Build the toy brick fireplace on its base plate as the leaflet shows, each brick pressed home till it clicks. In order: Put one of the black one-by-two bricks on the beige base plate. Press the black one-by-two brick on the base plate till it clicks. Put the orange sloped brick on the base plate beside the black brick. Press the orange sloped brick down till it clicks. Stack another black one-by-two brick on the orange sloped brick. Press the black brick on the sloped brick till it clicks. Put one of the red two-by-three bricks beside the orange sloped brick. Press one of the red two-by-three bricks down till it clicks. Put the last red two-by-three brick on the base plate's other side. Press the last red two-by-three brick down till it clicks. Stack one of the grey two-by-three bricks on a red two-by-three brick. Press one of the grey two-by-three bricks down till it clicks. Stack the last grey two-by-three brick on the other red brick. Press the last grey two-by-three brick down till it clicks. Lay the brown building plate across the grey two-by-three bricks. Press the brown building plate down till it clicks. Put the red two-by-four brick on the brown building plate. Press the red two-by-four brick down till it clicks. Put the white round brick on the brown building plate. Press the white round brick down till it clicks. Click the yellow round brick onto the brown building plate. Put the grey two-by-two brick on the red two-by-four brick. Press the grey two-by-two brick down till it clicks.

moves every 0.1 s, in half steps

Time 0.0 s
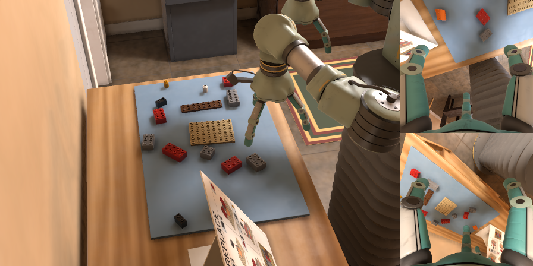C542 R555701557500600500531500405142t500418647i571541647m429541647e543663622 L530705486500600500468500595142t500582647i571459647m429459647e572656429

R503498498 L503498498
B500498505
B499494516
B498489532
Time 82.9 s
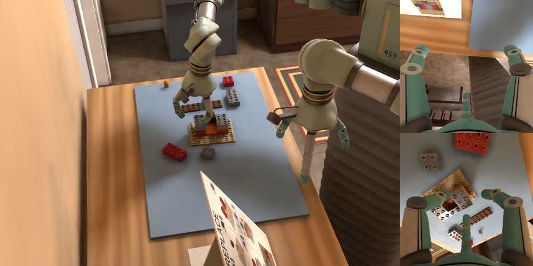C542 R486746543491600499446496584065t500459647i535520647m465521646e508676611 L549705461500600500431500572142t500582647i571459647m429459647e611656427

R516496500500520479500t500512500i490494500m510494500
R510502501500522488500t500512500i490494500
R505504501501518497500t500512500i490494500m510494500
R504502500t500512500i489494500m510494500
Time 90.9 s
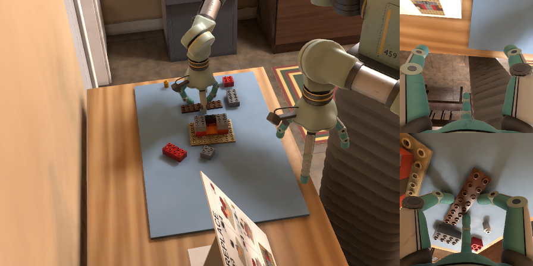C542 R488763574500600499483500599046t500467636i526515635m474515635e520677632 L549705461500600500431500572142t500582647i571459647m429459647e611656427

hold
Rt500505496i496498496m504498496
hold
Rm503498498
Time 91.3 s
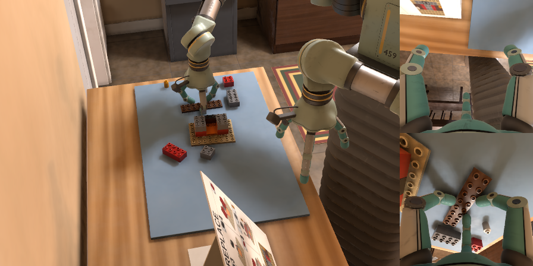C542 R488764574500600500483500599039t500470633i523514631m477514631e520677632 L549705461500600500431500572142t500582647i571459647m429459647e611656427

hold
Ri500499500
Rt500504500i498497500m502497500
R502488499
R502478499
R503468498
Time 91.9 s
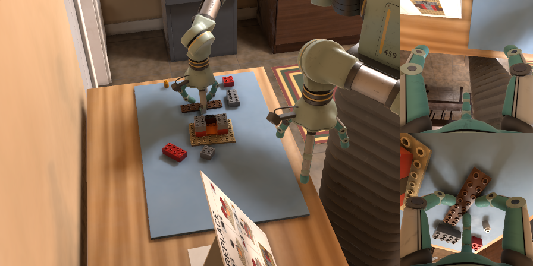C542 R488763574500600500483500599037t500471633i522513632m478513632e520677632 L549705461500600500431500572142t500582647i571459647m429459647e611656427

R504464495
R507462489
R508466482500502500500
R508470477
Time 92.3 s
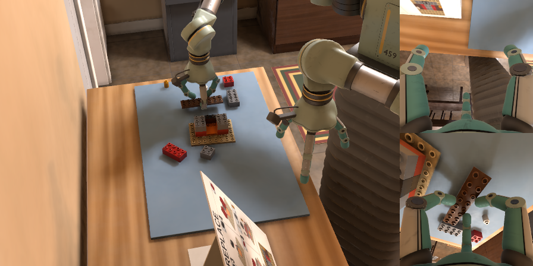C542 R489757573500600500483500599037t500471634i521513632m479513632e520676633 L549705461500600500431500572142t500582647i571459647m429459647e611656427

R507472473
R510472462500502500500
R516472447500504500500e473498465
R522470422500506500500e462498446
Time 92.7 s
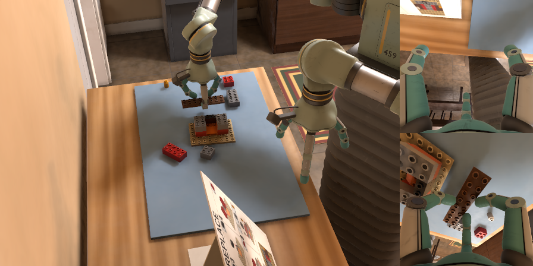C542 R490753567500600500485500599037t500471634i521513632m479513632e518676629 L549705461500600500431500572142t500582647i571459647m429459647e611656427

R526468404500508500500
R527472399500506500500
R525478407500506500500
R519492429500504500500
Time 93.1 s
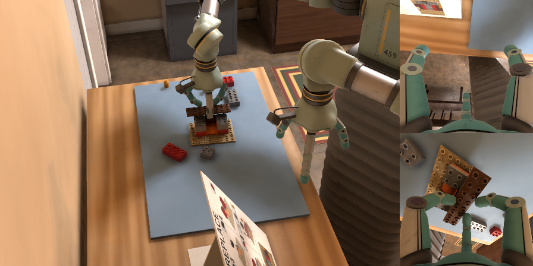C542 R494748550500600500489500599037t500471634i521513632m479513632e511676618 L549705461500600500431500572142t500582647i571459647m429459647e611656427

R513502451500504500500
R508506474
hold
hold
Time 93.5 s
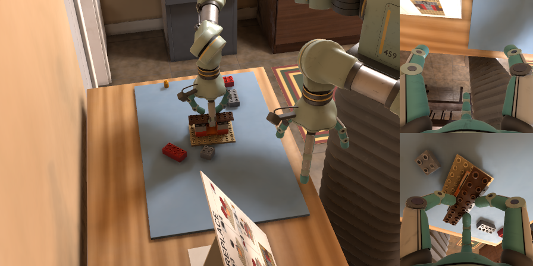C542 R496749544500600500491500600037t500471634i521513632m479513632e508677612 L549705461500600500431500572142t500582647i571459647m429459647e611656427

R504498500
hold
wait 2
R503500501496500500500
R503502501493500500500
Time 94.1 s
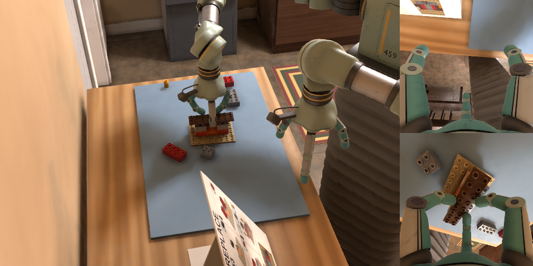C542 R496750544500600499490501600037t500471634i521513632m479513632e508677612 L549705461500600500431500572142t500582647i571459647m429459647e611656427

R504504502493502500500
R503504501
R503504501
R502504499
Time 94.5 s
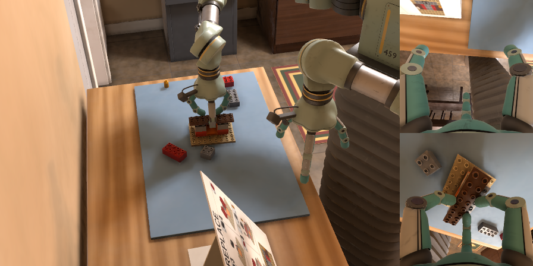C542 R496751544500600497491503600037t500471634i521513632m479513632e509678614 L549705461500600500431500572142t500582647i571459647m429459647e611656427

R503506501
R503506501
hold
hold
hold
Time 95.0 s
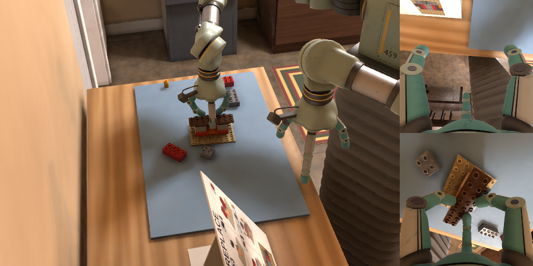C542 R496751544500600496491504600037t500471633i521514632m479514632e509678614 L549705461500600500431500572142t500582647i571459647m429459647e611656427

Rt500502499i500499500m500498500
Rt500500501i500499500m500499500
Rt500498500i501501500m499501500
Rt500497500i503502500m497502500
Rt500496501i504502500m496502500
Rt500496502i506503501m494503501
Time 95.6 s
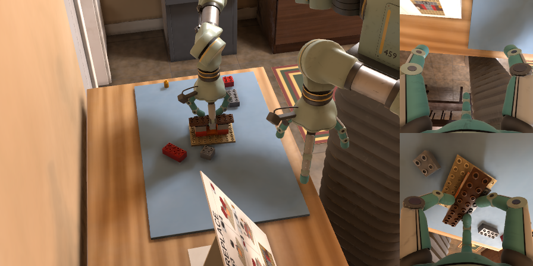C542 R496752544500600496491504600042t500468633i523515632m477515632e509678614 L549705461500600500431500572142t500582647i571459647m429459647e611656427

R504498500i505502502m494502502
Rt500501500i506502503m494502503
Rt500501499i505501503m494502503
Ri505501503m494502503
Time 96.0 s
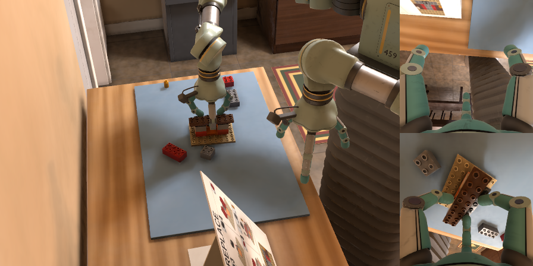C542 R496752544500600497491503600048t500467634i527516633m473516633e509678614 L549705461500600500431500572142t500582647i571459647m429459647e611656427

Ri505501503
Rm495501502
Ri505501502m495501502
hold
R503498501i505502502
R503488501i505502502
R503478501m497501502
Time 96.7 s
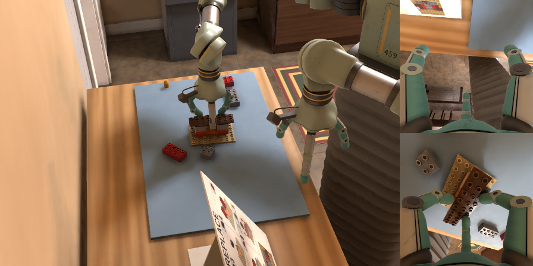C542 R496751544500600497491503600053t500467634i530517634m469517634e509678614 L549705461500600500431500572142t500582647i571459647m429459647e611656427

R503472501
R504472495501500502500t500509499i491495498m510496498
R504482486505500501500t500512499i487493498m513494498
R505494481507500500500i488494498m512494498
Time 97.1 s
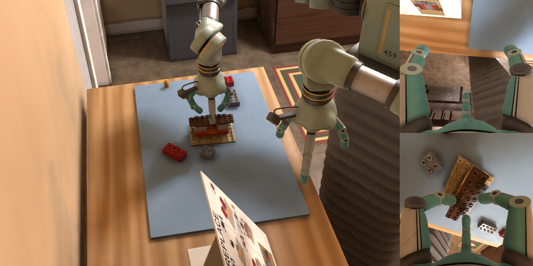C542 R496747543500600497491503600041t500474633i526514634m475515634e509677613 L549705461500600500431500572142t500582647i571459647m429459647e611656427

Rt500504499i492496498m508495498
R503502494t500501500i489494499m511493499
Rt500507500i490494499m510494499
Rt500511500i495498500m505498500
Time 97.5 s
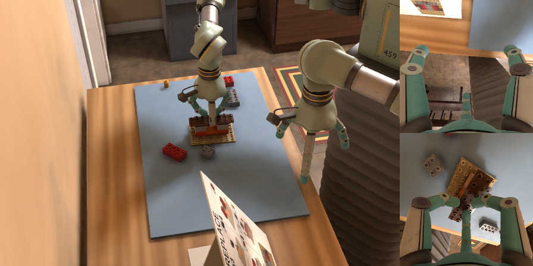C542 R496748542500600500491500600019t500479633i514508633m486507633e507677610 L549705461500600500431500572142t500582647i571459647m429459647e611656427

Rt500507500i498499500m502500500
Rt500502497i493496496m507496496
Rt500501500i498499500m502499500
R503498501t500503500i496498500m504498500
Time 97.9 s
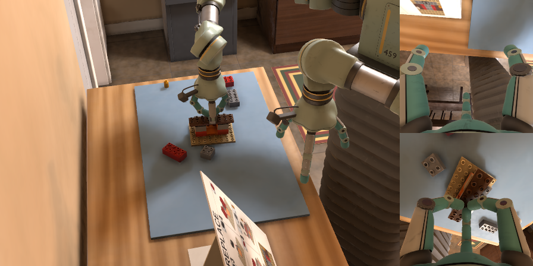C542 R496748542500600500491500600006t500486631i509505631m492505631e507677610 L549705461500600500431500572142t500582647i571459647m429459647e611656427

R503502501i497499502m502498502
R504506502t500504501i496498501m503498501
R504510502t500504500i496497500m504497500
R503516501t500504500
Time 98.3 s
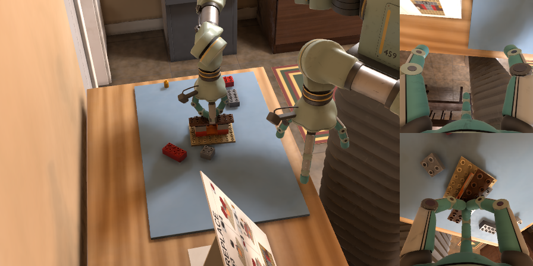C542 R496749542500600500491500600000t500491633i507504634m493504633e508677611 L549705461500600500431500572142t500582647i571459647m429459647e611656427

R503522501t500505500i497498499
R503530501t500502498i496498497m504498497
R503540501t500505496i492495494m508496494
R503540501t500510491i484491486m516491486
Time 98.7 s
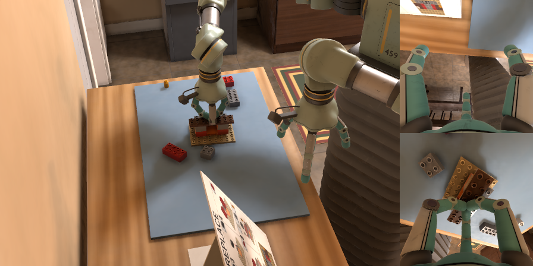C542 R496751542499600499492501600000t500493631i507504632m493503631e508678611 L550705461500600500431500572142t500582647i571459647m429459647e611656427

R503536501502498499500t500515488i477487479m523488479
R503534501t500515490i478487481m522487481
hold
hold
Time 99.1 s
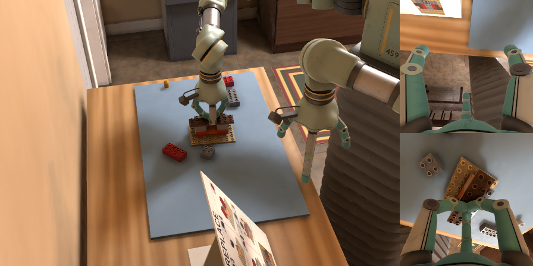C542 R496751542499600499491500600000t500494629i506504630m494504630e507679610 L550705461500600500431500572142t500582647i571459647m429459647e610656428

R502516503
R502502503t500514490
R501498502t500508494i485491488m515491488
R503496501t500497499i498499497m502499497
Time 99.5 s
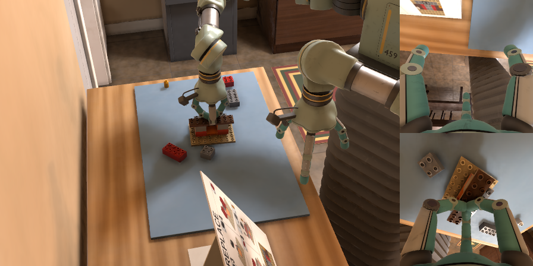C542 R496751542500600500491500600000t500494631i505503631m494503631e507678610 L549705461500600500431500572142t500582647i571459647m429459647e610656428

R503484501t500490502i508506501m492506501
R505470501t500489502i510506502m491507502
R504456500t500492502
R504454500t500497501i504502501m496502501
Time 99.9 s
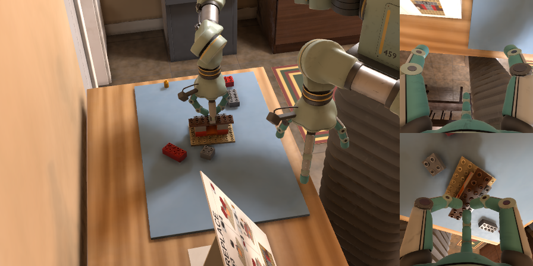C542 R496746542500600500491500600017t500483632i514508633m486509632e508677611 L549705461500600500431500572142t500582647i571459647m429459647e611656427

R503466501
R503482501
Rt500501500
Ri500499500m501499500
Rt500501500
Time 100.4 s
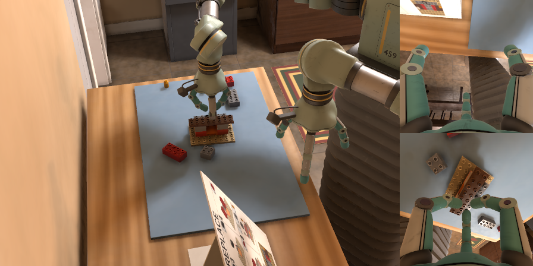C542 R496744542500600500491500600017t500484633i514508633m486508632e508676611 L549705461500600500431500572142t500582647i571459647m429459647e611656427

hold
Rt500493506i506504506m493504506
Rt500475514i524514515m476514515
Rt500449516i543525516m457525516
Rt500448509i544526509m455526509
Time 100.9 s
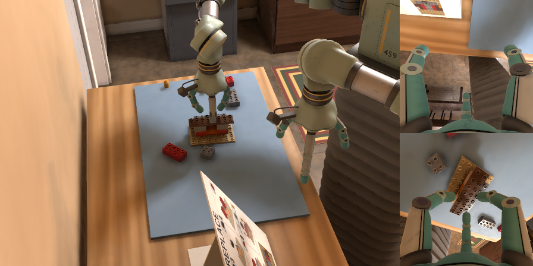C542 R496744542500600500491500600065t500459647i535520647m465520647e508676611 L549705461500600500431500572142t500582647i571459647m429459647e611656427

Rt500463500i535521499m464520499
Rt500480496i519511496m480511496
hold
Rm497502499
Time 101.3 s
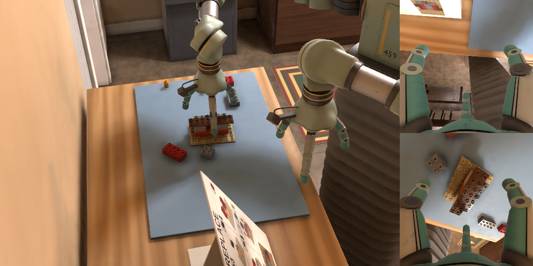C542 R496744542500600500491500600142t500420647i569540647m430540647e508676611 L549705461500600500431500572142t500582647i571459647m429459647e611656427

hold
hold
R500496496500510500500t500506500i496498500m504498500
R496496493500520500500t500513500i490494500m511494500
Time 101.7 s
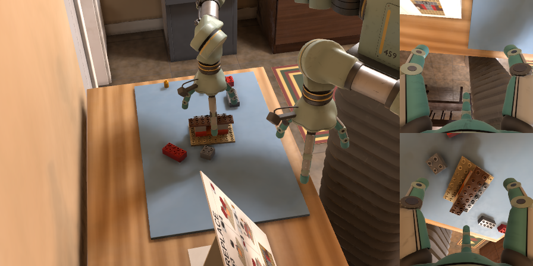C542 R496744542500600500492500600142t500419647i569540647m430540647e508676611 L549705461500600500431500572142t500582647i571459647m429459647e611656427

R489496488500538500500t500512500i490494500
R484496484500552500500t500509500i491494500m510494500
R479496480500566500500t500506500i491495500m510494500
R477496476500572500500t500505500i490495500m510494500e488504468
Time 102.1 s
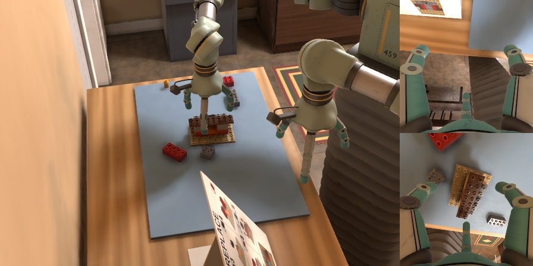C542 R493743539500600500519500598116t500433647i557533647m443533647e507676608 L549705461500600500431500572142t500582647i571459647m429459647e611656427

R474496476501576502500t500505500i490495500m510494500e488502468
R474494476501576502500t500506500i491495500m504498500
R474496476499578503500t500507500i496498500m504498500
R474494476498578501500t500508500i497498500m503498500
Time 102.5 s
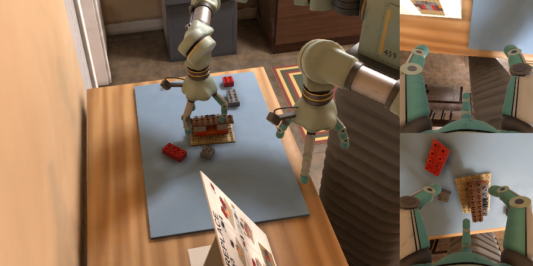C542 R488743535500600500560500580097t500441647i547527647m452528647e505677603 L549705461500600500431500572142t500582647i571459647m429459647e611656427

R475496477498578501500t500499500i497498500m504498500
R474494476500576500500t500509500i483490498m517490498
R477496476500576500500t500503500i500499500m501499500
R476494475500576500500t500504500
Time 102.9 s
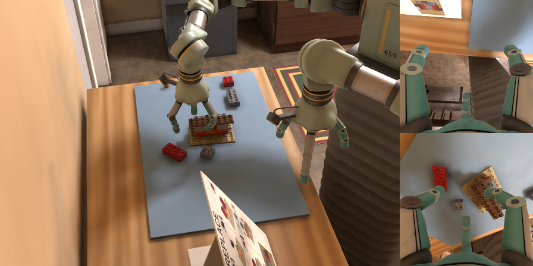C542 R483743531500600500589500545076t500448647i537522646m462522646e504679599 L549705461500600500431500572142t500582647i571459647m429459647e611656427

R476496475500578500500
R474496476500578500500
R474496476501578502500i501501500
R475494477501576502500
